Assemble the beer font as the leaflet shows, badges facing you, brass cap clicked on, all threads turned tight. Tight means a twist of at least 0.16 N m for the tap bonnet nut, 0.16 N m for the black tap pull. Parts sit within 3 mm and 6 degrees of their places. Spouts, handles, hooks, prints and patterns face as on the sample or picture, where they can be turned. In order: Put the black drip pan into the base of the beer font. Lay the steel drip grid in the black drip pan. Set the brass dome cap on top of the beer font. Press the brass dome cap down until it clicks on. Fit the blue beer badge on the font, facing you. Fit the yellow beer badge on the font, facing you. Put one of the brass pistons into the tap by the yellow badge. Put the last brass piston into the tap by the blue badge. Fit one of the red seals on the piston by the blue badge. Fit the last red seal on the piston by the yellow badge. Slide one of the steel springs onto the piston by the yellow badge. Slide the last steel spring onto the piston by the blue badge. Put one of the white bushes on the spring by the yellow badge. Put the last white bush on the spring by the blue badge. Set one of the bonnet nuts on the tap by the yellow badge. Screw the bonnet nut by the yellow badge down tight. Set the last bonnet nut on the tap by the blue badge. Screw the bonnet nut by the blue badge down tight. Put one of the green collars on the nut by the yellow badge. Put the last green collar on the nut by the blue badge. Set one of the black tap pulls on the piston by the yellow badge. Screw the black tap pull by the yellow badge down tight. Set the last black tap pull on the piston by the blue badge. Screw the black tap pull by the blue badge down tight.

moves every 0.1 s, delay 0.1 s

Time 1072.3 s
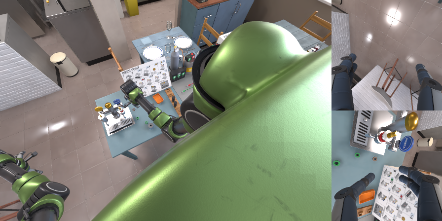C563 R437700367459584536435445553053t500465646i512535647m488535647e510654297 L304695263456588518563545436126t500575645i512426647m488426647e396633226 E452563

hold
hold
hold
hold
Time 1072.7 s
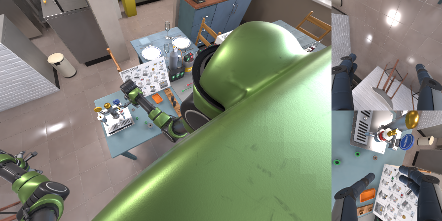C563 R438700368459584536435445553053t500465646i512535647m488535647e513654298 L305695263456588519563545437126t500575645i512426647m488426647e398633227 E452563

E502500
E518500
E545500
E571500
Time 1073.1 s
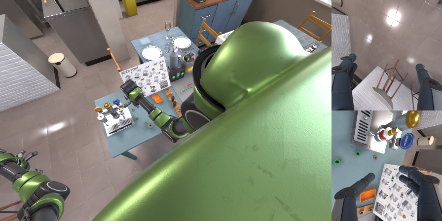C563 R442700369460584538437445555053t500465646i512535647m488535647e514654297 L306695269456588520561545435126t500575645i512426647m488426647e397633230 E454563

E580500
E566500
hold
hold
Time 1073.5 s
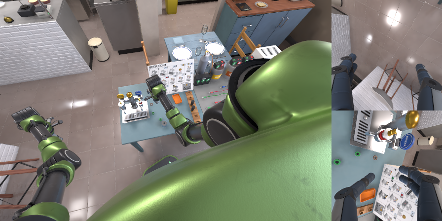C563 R487700381474584548457445572053t500465646i512535647m488535647e533654290 L327695328465588532537545419126t500575645i512426647m488426647e401633262 E472563

hold
hold
hold
hold
hold
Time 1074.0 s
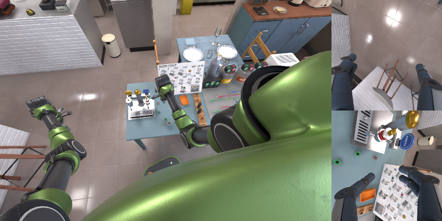C563 R491700381475584549458445573053t500465646i512535647m488535647e535654289 L329695331466588533536545418126t500575645i512426647m488426647e402633265 E473563

R501500499500495500500t500496500i500503500m500503500
R502501499500489500500
R504506497499479499500t500497500
R507512494497470497500
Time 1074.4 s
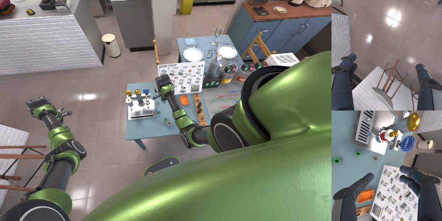C563 R491701380468584543447446565059t500461646i512537647m488537647e535654289 L329695331466588533536545418126t500575645i512426647m488426647e402633265 E473563

R511520488495462495500
R514528481495459494500
R518537473496458493500
R521543466497459493500
